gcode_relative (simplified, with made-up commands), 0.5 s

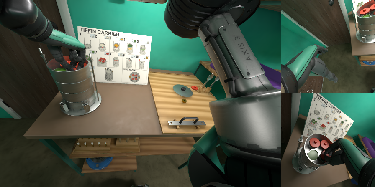R 564 -59 199, 4 -3 -100, 57 -82 5, 1, tips 15 39 124, 24 53 126, 5 58 125, -10 43 56, -22 42 51. L 455 244 247, 0 0 -100, -100 0 0, 96, tips 15 12 123, 21 -106 124, 4 -106 125, -13 -107 122, -28 -104 102. Base. Head -35 29. Camera 180 -51 396, 57 -50 -65, -56 -82 14

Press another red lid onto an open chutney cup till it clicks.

T1 G91 G1 X0.4 Y0.1 Z15.9 A0.0 B0.0 C0.0 S0.0
